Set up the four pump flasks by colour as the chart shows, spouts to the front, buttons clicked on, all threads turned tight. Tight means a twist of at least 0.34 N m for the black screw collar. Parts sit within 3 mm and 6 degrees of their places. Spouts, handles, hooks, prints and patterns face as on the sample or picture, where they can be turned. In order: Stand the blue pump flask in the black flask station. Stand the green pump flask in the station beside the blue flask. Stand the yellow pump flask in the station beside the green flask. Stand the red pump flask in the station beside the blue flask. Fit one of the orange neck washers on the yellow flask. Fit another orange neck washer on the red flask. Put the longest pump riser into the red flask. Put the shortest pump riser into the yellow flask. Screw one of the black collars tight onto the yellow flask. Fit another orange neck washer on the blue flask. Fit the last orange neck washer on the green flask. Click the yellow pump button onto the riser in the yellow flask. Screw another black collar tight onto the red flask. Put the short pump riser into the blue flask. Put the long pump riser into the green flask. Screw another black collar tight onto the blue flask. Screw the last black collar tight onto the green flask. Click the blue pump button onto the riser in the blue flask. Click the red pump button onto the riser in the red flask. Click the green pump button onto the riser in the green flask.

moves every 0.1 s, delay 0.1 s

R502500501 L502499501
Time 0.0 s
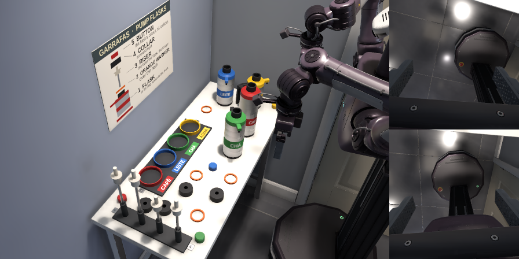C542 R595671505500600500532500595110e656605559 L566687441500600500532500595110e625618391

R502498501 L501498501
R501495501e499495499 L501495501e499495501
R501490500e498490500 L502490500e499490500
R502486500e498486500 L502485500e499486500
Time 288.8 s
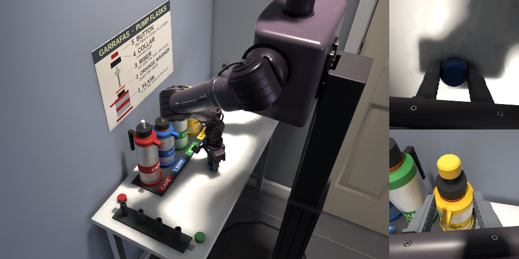C542 R509724556415549518521500598050e619643575 L521777498500600500455500589035e487657452

L491466501500497500500
L484460502500495500500
L479457504500495500500
L475457505500496500500
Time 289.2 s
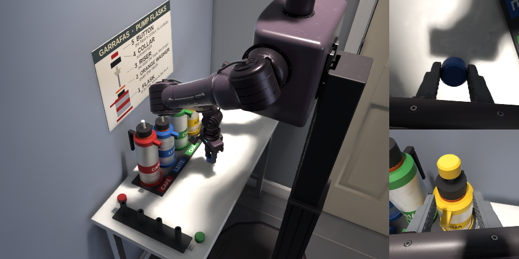C542 R509724556415549518521500598050e619643575 L517763498500600500451500587035e480650449

L473458505500497500500
L473458505499498500500
L473458505499498500500
L473458505500497500500
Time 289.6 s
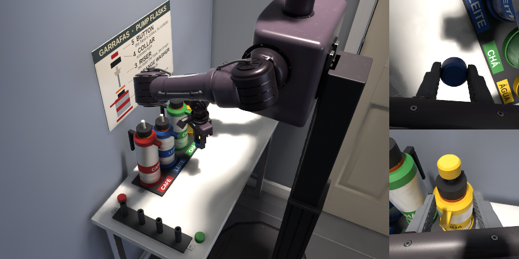C542 R509724556415549518521500598050e619643575 L505744501500600500447500585035e472638445

L472458505500497500500
L471458505500497500500
L471458505500496500500
L471459505500496500500e495472497
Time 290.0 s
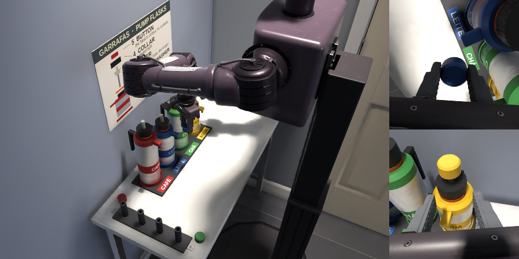C542 R509724556415549518521500598050e619643575 L492725504500600500443500582035e467626441

L471460505500495500500e497460499
L471460505500495500500e500457501
L470461504500496500500e503459501
L474466503500497501500
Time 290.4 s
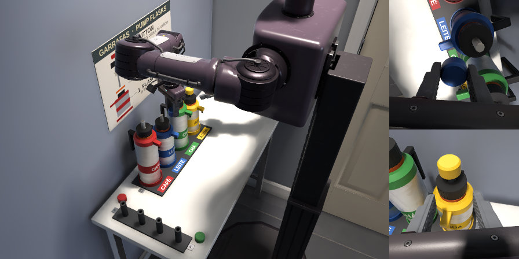C542 R509724556415549518521500598050e619643575 L479708507500600500437500578035e465610439

L481475503500497501500
L489485501500498500500
hold
hold
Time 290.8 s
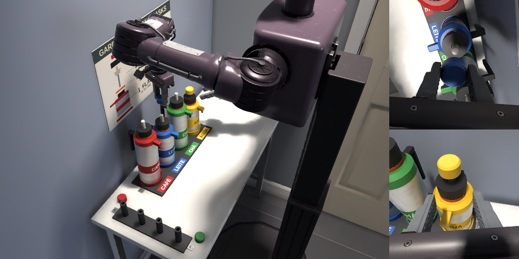C542 R509724556415549518521500598050e619643575 L470696508500600500434500575035e466601439

L501500498
hold
hold
L500507498
L500515498
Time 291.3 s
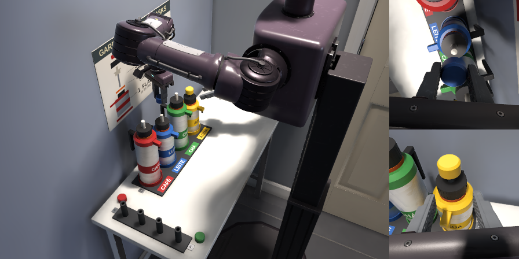C542 R509724556415549518521500598050e619643575 L470696508500600500434500575035e466601439

L500525498
L500531498
L500528498
L500521498
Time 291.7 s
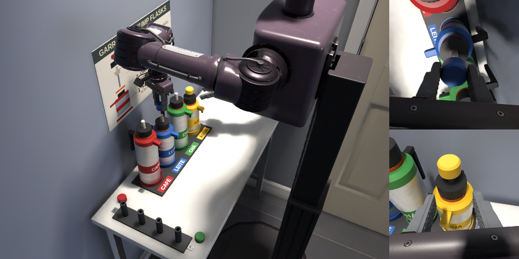C542 R509724556415549518521500598050e619643575 L470706508500600500434500575035e466607440

L500513498
L501508498
hold
hold
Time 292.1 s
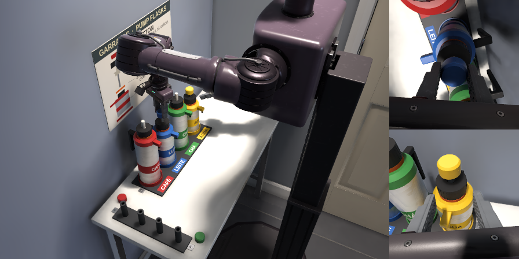C542 R509724556415549518521500598050e619643575 L470714508500600500434500575035e466611441

hold
L500503499
L501508499
L501510498
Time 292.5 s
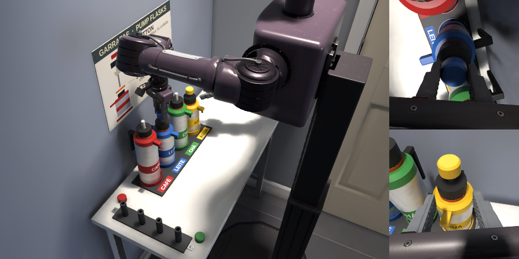C542 R509724556415549518521500598050e619643575 L470715508500600500434500575035e466611442

L501511498
L501515498
L501519498
hold
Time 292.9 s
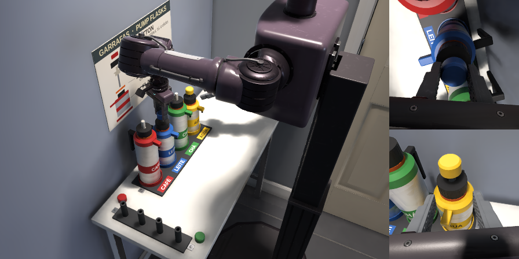C542 R510723556414549518521500598050e619643575 L470715508499600501434499575035e466612442

L501519498
hold
hold
L501514498
L500508498
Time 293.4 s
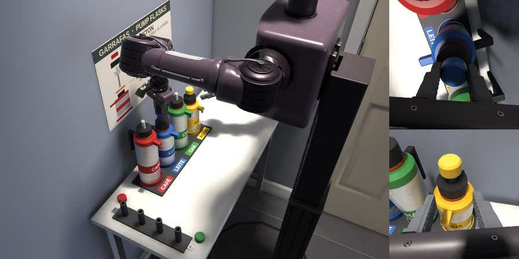C542 R510724556414549518521500598050e619643575 L470716508499600500434499575035e466612443

L500503498
L501499498
L501498497
hold
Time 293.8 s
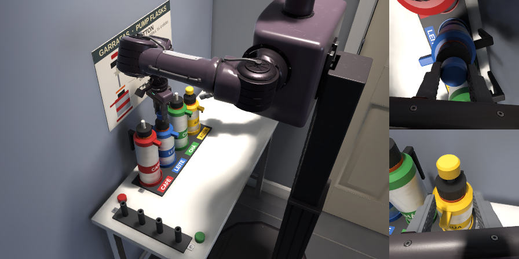C542 R509724557415549518521500598050e619643575 L470715508500600500434500575035e466612442

hold
L501498498
hold
L501498499500500500515
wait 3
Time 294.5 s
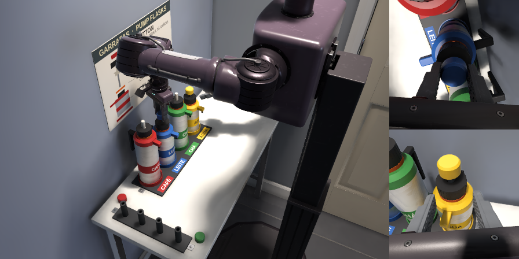C542 R509724556415549518521500598050e619643575 L470715508500600500434500575035e466612442

hold
hold
hold
hold
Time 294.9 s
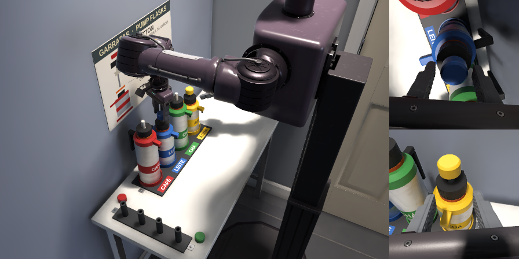C542 R509724556415549518521500598050e619643575 L470715508500600500434500575050e466612442

hold
L500490498
L500481496500499500500
L496476488500495500500
L491476478500491500500
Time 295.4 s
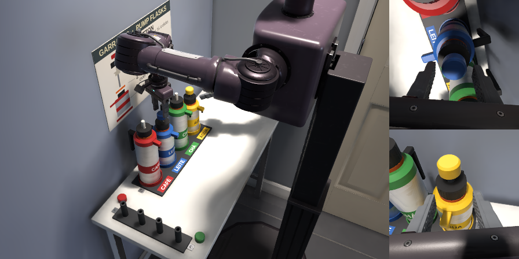C542 R509724556415549518521500598050e619643575 L469711508500600500434500575050e466609440

L485475468500489500500
L481475461500487500500
L479478457500486500500
L477485455500485499500
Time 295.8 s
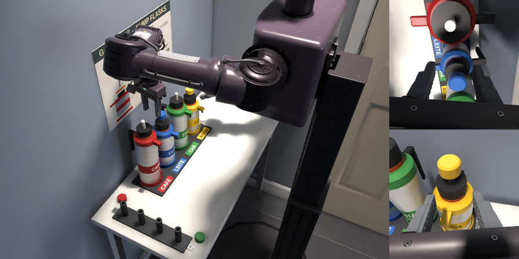C542 R509724556415549518521500598050e619643575 L462699493500600500421499561050e462603426

L476498456500484499500e499497463
L477512458500483500500e500504468
L479525464500484500500
L482535468500486500500
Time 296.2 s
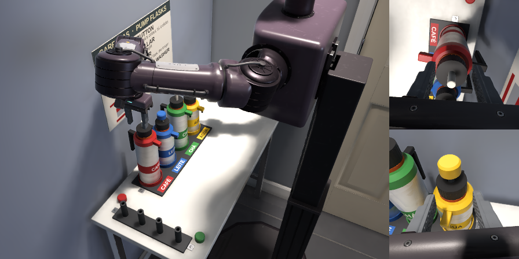C542 R509724556415549518521500598050e619643575 L452700475500600501408500539050e461602408

L484541473499488500500
L485544477500490501500
L486546481500492501500
L487547484500493500500
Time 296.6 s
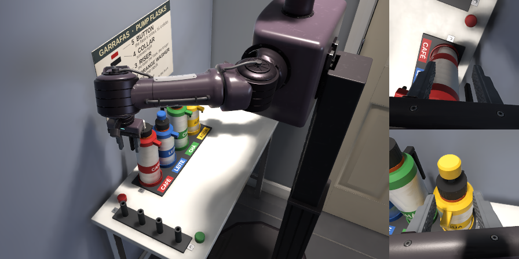C542 R509724556415549518521500598050e619643575 L445717465500600500403500524050e461611401

L487548487500494500500
L487548490500494501500
L487549493501495501500
L487549495501495501500
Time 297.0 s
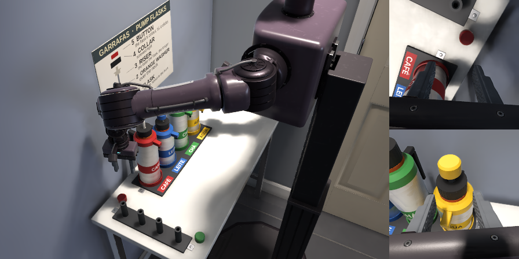C542 R509724556415549518521500598050e619643575 L438741459500600500401500513050e461623405

L488548495500495500500
L489545496500496500500
L491536497501497501500
L494524498501498501500
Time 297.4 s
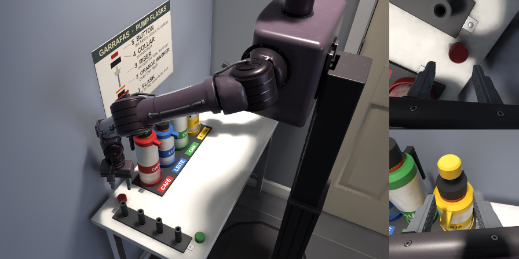C542 R509724556415549518521500598050e619643575 L432762457501600500400501507050e464637414

L497511498
hold
hold
hold
hold
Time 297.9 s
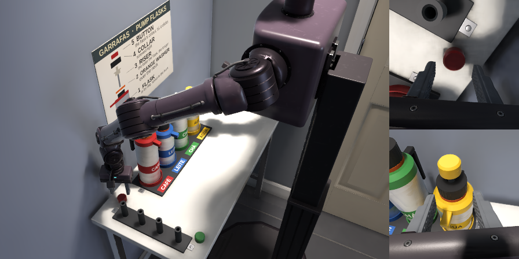C542 R509724556415549518521500598050e619643575 L431767457500600500400500506050e466642417

hold
hold
L501500500
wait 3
L501506499
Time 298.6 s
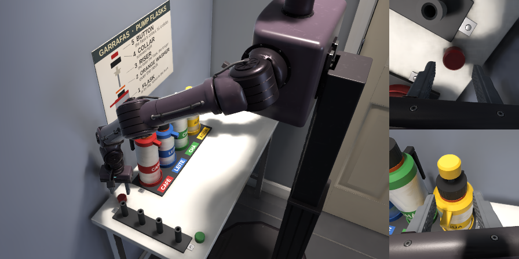C542 R509724556415549518521500598050e619643575 L431767457500600500400500505050e466643418

L501513500
L502518500
L501518499
L502516499
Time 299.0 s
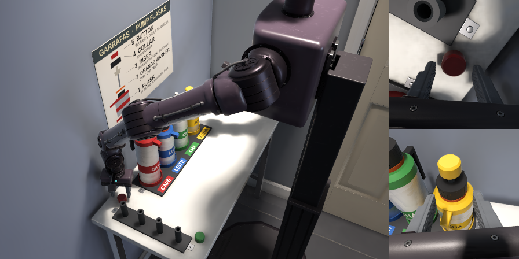C542 R509724556415549518521500598050e619643575 L431773457500600500400500506050e468647421

L501511499
L501505499
hold
hold
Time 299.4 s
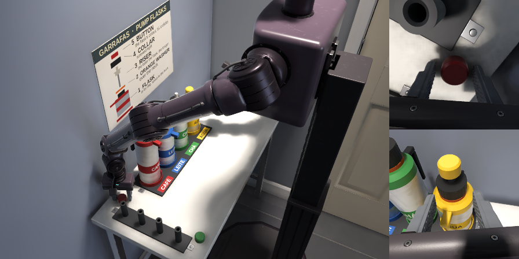C542 R509724556415549518521500598050e619643575 L431777457500600500400500506050e472652425

L500499499500500500460
L500499499500500500460
L502499499500500500460
L502499499500500500460
L501499499500500500490
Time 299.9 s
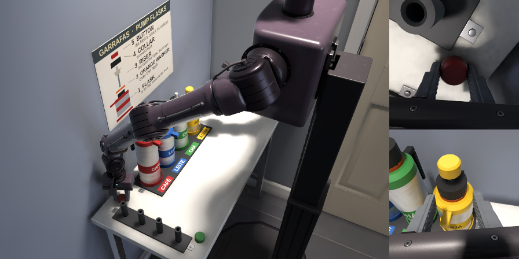C542 R509724556415549518521500598050e619643575 L431777457500600500400500505035e472652425

L501499499500500500490
L501497499500500500490
L501490498
L501481498500499500500
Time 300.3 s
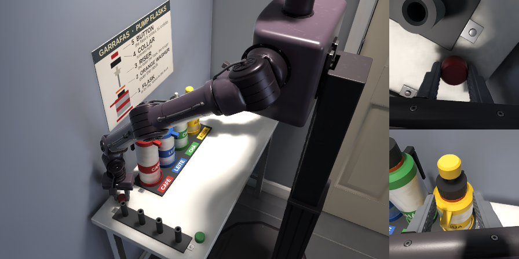C542 R509724556415549518521500598050e619643575 L431777457500600500400500505034e472652425

L503478498500497500500
L505477497500494500500
L509476495500489500500
L514472495500485500500
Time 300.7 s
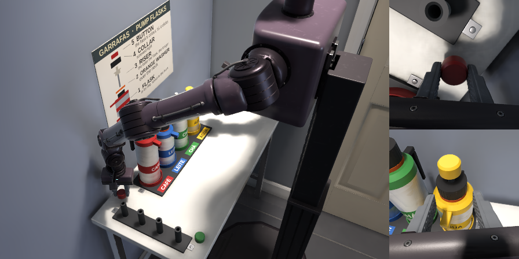C542 R509724556415549518521500598050e619643575 L432769457500600500400500501034e467644418

L519465494500483500500
L521459495500483500500
L522456496500483500500e496476474
L521454498500482499500
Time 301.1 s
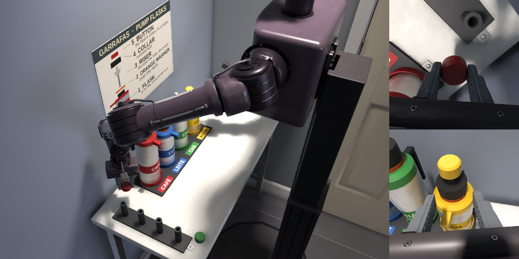C542 R509724556415549518521500598050e619643575 L439754455499600500403499476034e464635403

L520454500500482499500
L518455502500483499500
L516456505500483499500
L514458508499483500500
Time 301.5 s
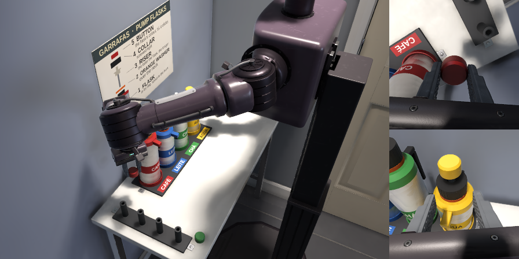C542 R509724556415549518521500598050e619643575 L448733455500600501413500451034e464625393

L511460510499483500500
L509461512500482499500
L508463513500482499500e496485509
L507465515500483500500e495478513
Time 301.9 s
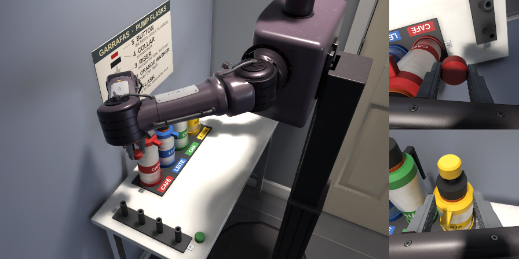C542 R509724556415549518521500598050e619643575 L452715459500600500429500430034e464620391

L506466518500483500500e496473518
L506467519500482500500e496471519
L506468521500482500500e498471523
L504468523500483500500e499471524
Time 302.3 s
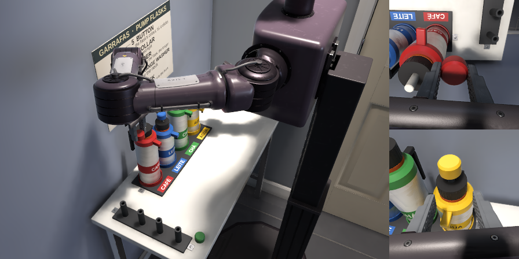C542 R509724556415549518521500598050e619643575 L455702466500600500447500415034e462609397

L503468526500483500500e502467529
L502469527500483499500e505464530
L502475521500487500500e506472524
L502482515500491500500e505481517
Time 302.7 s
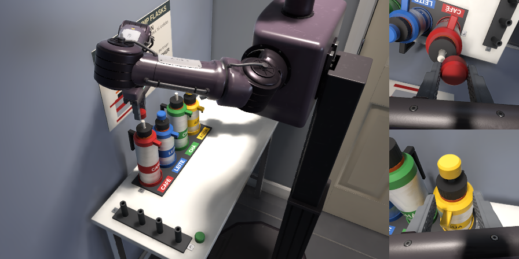C542 R509724556415549518521500598050e619643575 L456687478500600500474500403034e463594408

L501491506e503490510
L500497500501499500500
hold
hold
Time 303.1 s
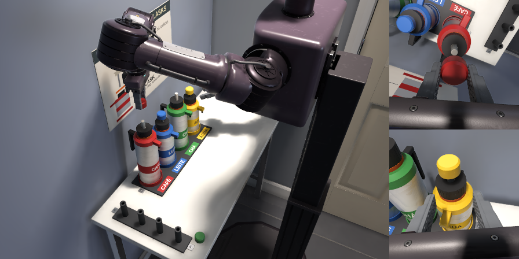C542 R509724556415549518521500598050e619643575 L456682483500600500482500402034e465589412

hold
hold
L500507499
L499515499
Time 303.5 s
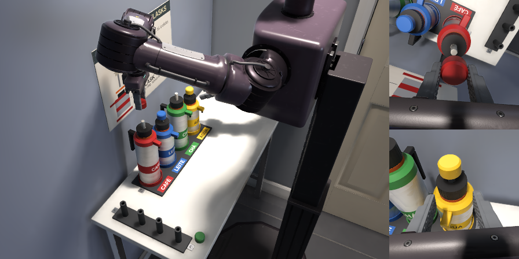C542 R509724556415549518521500598050e619643575 L456682483500600500482500402034e465589412

L499526498
L500532498
L501528499
L500520499
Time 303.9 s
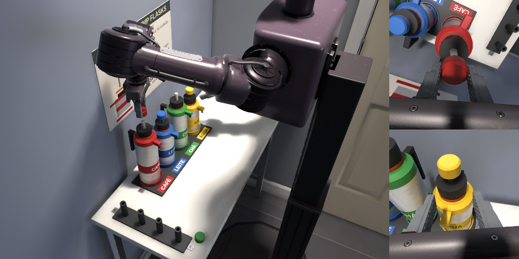C542 R509724556415549518521500598050e619643575 L456692483500600500482500402034e463594414

L501513498
L501508498
L501503499
hold
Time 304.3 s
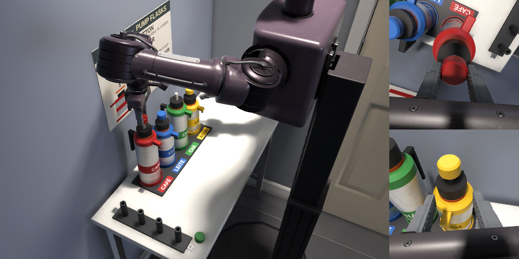C542 R509724556415549518521500598050e619643575 L456699483500600500482500402034e462598415

hold
hold
L501503498
L501508498
L500510498
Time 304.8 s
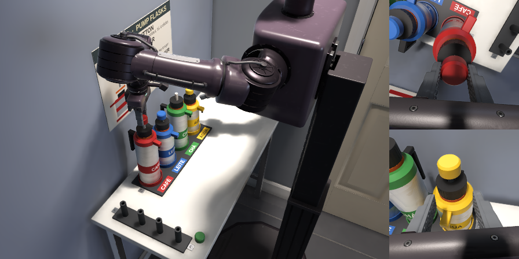C542 R509724556415549518521500598050e619643575 L456700483500600500482500402034e462598416

L500511498
L500515498e499506506
L500519498e499507506
hold
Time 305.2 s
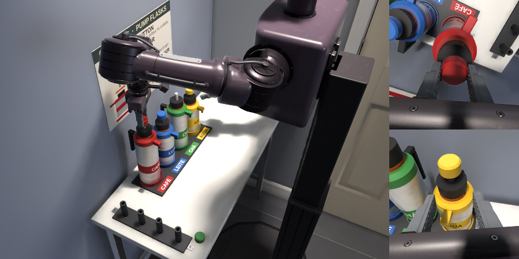C542 R510723556414549518521500598050e619643575 L456701483499600501482501402034e462599417

L500519498
hold
hold
L501514497500498500500
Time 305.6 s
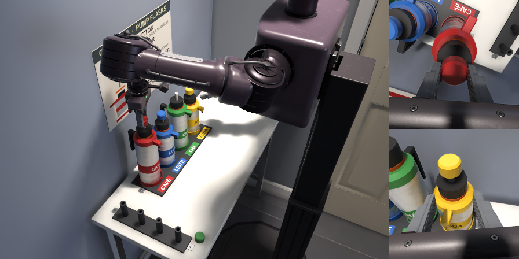C542 R510724556414548518521500598050e619643575 L456701483499600500482500402034e462599417

L501509498500496500500
L501503498500496499500
L501499498500496500500
L502498498
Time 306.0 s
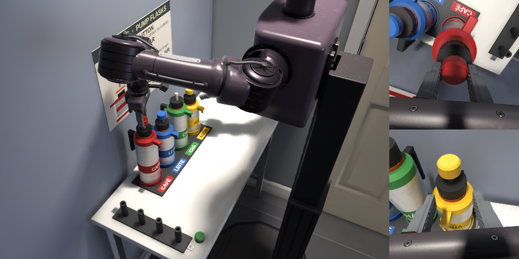C542 R509724556415549518521500598050e619643575 L456701483500600500487500401034e462599417

L502498498500499500500
hold
hold
L502497498
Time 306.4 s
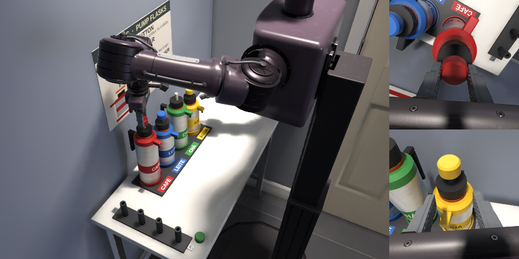C542 R509724556415549518521500598050e619643575 L456701483500600500488500401034e462599416

L502497499
L501498500
L501500500500500500516
hold
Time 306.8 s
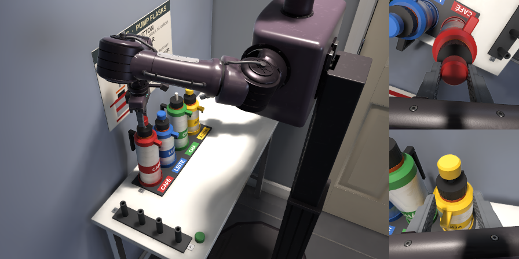C542 R509724556415549518521500598050e619643575 L456701483500600500488500401034e462599416

hold
hold
hold
hold
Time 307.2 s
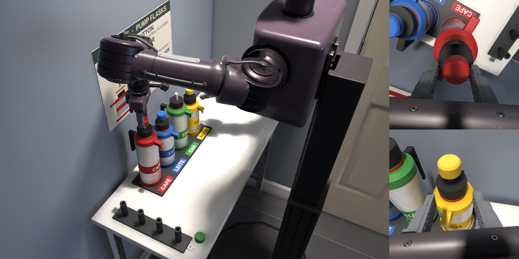C542 R509724556415549518521500598050e619643575 L456701483500600500488500401049e462599417

L501500498
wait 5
L500500498
hold
L501500498
hold
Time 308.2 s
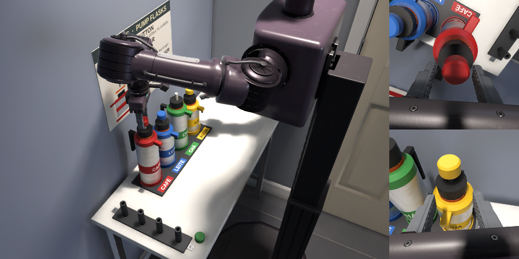C542 R509724556415549518521500598050e619643575 L456701483500600500488500401050e462599416

hold
L501490498
L502481497
L511479492500499500500
L523483483500497500500
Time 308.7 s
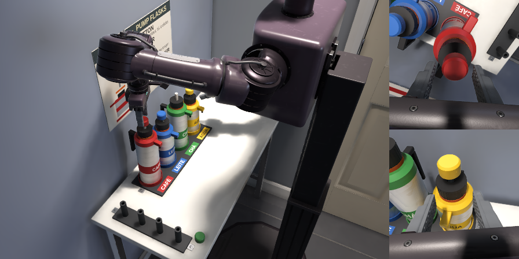C542 R509724556415549518521500598050e619643575 L456698483500600500489500401050e462597415

L531494474500494500500e502495478
L535507467500491500500
L534519465500488500500
L529528466500486500500
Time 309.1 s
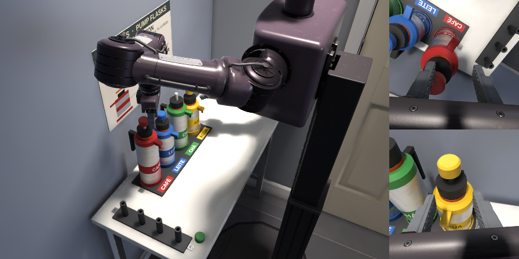C542 R509724556415549518521500598050e619643575 L469695473500600500497500400050e463596405

L524534467500486500500
L521537468500486500500
L520538469500486500500e501522483
L519539469500486500500e503526481
